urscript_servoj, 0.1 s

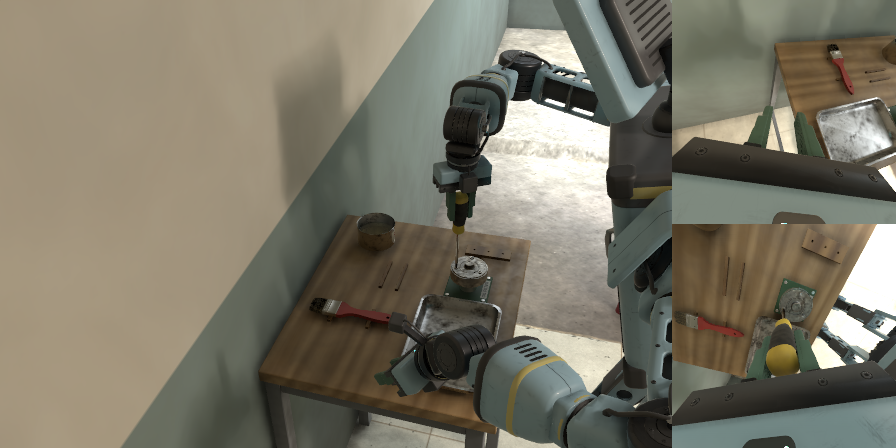R joints 109 25 -88 108 -84 92 141, 401 -64 227, 0 0 -100, -85 -53 0, 29. L joints 40 92 -40 127 -110 35 21, 438 367 179, 64 -30 -71, -42 -91 1, 31. Torso joints 496. Base. Camera 209 1133 1053, 30 -76 -57, -94 -33 -7
servoj([1.9004, 0.4380, -1.5377, 1.8880, -1.4587, 1.6123, 2.4674]) # right
rq_move(188) # right
servoj([0.7065, 1.6128, -0.7054, 2.2236, -1.9264, 0.6106, 0.3598]) # left
rq_move(183) # left
set_torso([0.496])
set_base([0.000, 0.000, 0.0000])

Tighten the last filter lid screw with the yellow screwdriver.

servoj([1.9058, 0.4387, -1.5308, 1.8878, -1.4514, 1.6183, 2.4469]) # right
rq_move(253) # right
servoj([0.7068, 1.6140, -0.7053, 2.2244, -1.9264, 0.6099, 0.3604]) # left
set_base([0.000, 0.000, -0.0001])
